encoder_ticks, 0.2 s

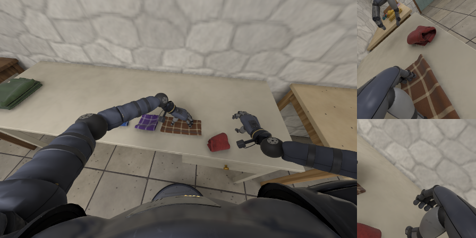R joints -12 85 -35 129 -32 -44 109, 439 -344 917, 47 0 -88, 88 1 47, 49, tips 15 15 125, 21 79 126, 4 79 126, -13 79 121, -28 82 110. L joints 62 12 -87 63 101 -53 -63, 517 -60 822, -1 -2 -100, 18 98 -2, 96, tips 15 13 123, 21 -106 124, 4 -106 125, -13 -107 122, -28 -104 102. Torso joints 753. Base. Head -5 55. Camera 122 -7 1453, 57 -5 -82, -9 -100 0
1916,3010,1649,3514,1683,1545,3286,49,15,15,125,21,79,126,4,79,126,-13,79,121,-28,82,110,2755,2182,1058,2765,3197,1447,1337,96,15,13,123,21,-106,124,4,-106,125,-13,-107,122,-28,-104,102,753,0,0,2048,1991,2673

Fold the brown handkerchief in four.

1916,3006,1648,3511,1680,1546,3284,49,15,15,125,21,78,126,4,79,126,-13,79,121,-28,82,110,2748,2177,1054,2749,3201,1452,1322,96,15,13,123,21,-106,124,4,-106,125,-13,-107,122,-28,-104,102,754,0,0,2048,1991,2673
